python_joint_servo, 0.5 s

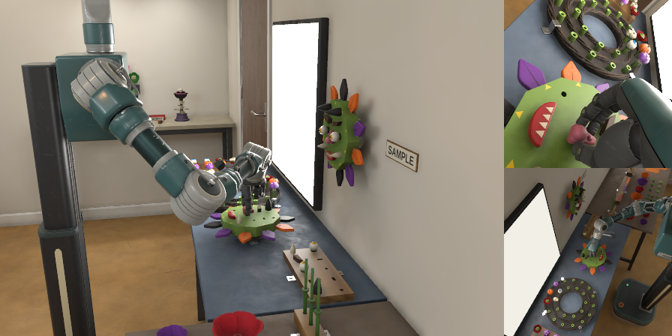R joints 40 29 -62 100 65 -62 -28, 446 51 92, -1 0 -100, 13 99 0, 13, tips 15 32 124, 24 61 126, 7 59 125, -10 42 56, -22 42 51. Torso joints 804. Base. Camera 198 -1295 626, 18 94 -28, 98 -19 -1
arm.servo_j([0.696, 0.508, -1.084, 1.739, 1.131, -1.078, -0.490])
arm.gripper.move(0.013)
arm.move_thumb(0.015, 0.032, 0.124)
arm.move_index(0.024, 0.061, 0.126)
arm.move_middle(0.007, 0.059, 0.125)
arm.move_ring(-0.010, 0.042, 0.056)
arm.move_little(-0.022, 0.042, 0.051)
torso.move(0.804)
base.move(0.000, 0.000, 0.000)

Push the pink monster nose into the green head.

arm.servo_j([0.685, 0.504, -1.089, 1.724, 1.125, -1.064, -0.502])
arm.gripper.move(0.000)
arm.move_thumb(0.016, 0.046, 0.120)
arm.move_index(0.023, 0.052, 0.123)
arm.move_middle(0.006, 0.054, 0.123)
arm.move_ring(-0.011, 0.042, 0.056)
